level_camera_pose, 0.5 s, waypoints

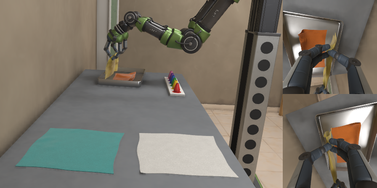R -133 255 1763, -15 99 1, 98 15 -15, 0, tips 0 -4 140, 12 6 144, -12 6 144. L -151 254 1571, -15 99 2, -99 -15 5, 0, tips 0 4 141, 12 -7 144, -12 -7 144. Base. Camera 397, 1 28 96, 100 -5 0
R467564691485599501598515485000t500500500i500500500m500500500 L462563643485599502401485505000t500500500i500500500m500500500 B500500500

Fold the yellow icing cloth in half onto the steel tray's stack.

R473570690479598502597521486000t500517489i500484493m500485492 L468570642479598502402479505000t500482490i500516492m500518491
